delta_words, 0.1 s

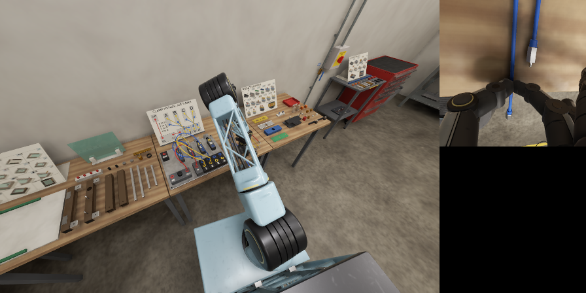R 195 951 729, 13 99 8, 87 -15 46, 0, tips 0 -9 174, 30 108 170, 0 7 177, -30 94 176. Base. Head -17 49. Camera 1836, 0 75 66, 100 0 0

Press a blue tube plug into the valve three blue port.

R right 2 up 13 near 10 cw 2 tipright 2t500504499i500510493m500491496r500520489 B500500500 E501500
